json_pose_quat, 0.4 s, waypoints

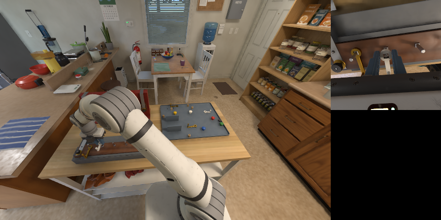R 415 499 119, 0 1 -100, -8 -100 -1, 23. Base. Camera 6 140 731, 73 -9 -68, -12 -99 0
{"arm": {"position": [0.415, 0.499, 0.119], "rotation": [0.003, -0.999, 0.039, -0.002], "gripper": 0.023}, "base": [0.000, 0.000, 0.000]}

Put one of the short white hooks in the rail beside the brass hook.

{"arm": {"position": [0.415, 0.499, 0.089], "rotation": [0.003, -0.999, 0.041, 0.000], "gripper": 0.018}, "base": [0.001, 0.000, 0.000]}
